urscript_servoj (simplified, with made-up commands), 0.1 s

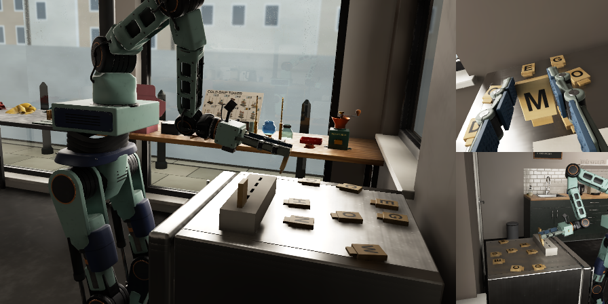R joints 33 62 25 139 -15 -90 153, 561 -16 987, 98 2 -20, 2 -100 1, 45. Torso joints 442. Base. Camera 700 -1046 1205, -27 94 -22, 96 28 4
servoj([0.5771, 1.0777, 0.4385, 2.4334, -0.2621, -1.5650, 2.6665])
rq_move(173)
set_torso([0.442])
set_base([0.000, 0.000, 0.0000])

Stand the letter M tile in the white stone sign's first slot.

servoj([0.6572, 1.3023, 0.3850, 2.4014, -0.5540, -1.8573, 2.5383])
rq_move(190)
set_base([0.000, 0.000, -0.0003])
